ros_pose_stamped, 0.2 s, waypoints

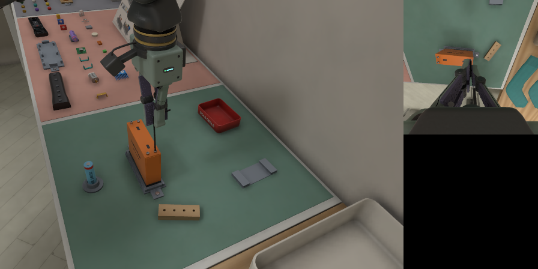R 664 -45 190, 1 -1 -100, 9 -100 1, 2. Base. Camera 499 -463 551, 40 63 -66, 88 -47 9
pose: {position: {x: 0.6639, y: -0.0446, z: 0.1905}, orientation: {x: 0.999, y: 0.045, z: 0.005, w: 0.003}}
gripper: {position: 0.0017}
base: {forward: 0.0000, left: 0.0000, turn_left: 0.000}

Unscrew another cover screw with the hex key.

pose: {position: {x: 0.6635, y: -0.0424, z: 0.1895}, orientation: {x: 0.970, y: 0.243, z: 0.005, w: 0.002}}
gripper: {position: 0.0000}
base: {forward: -0.0002, left: 0.0000, turn_left: 0.000}
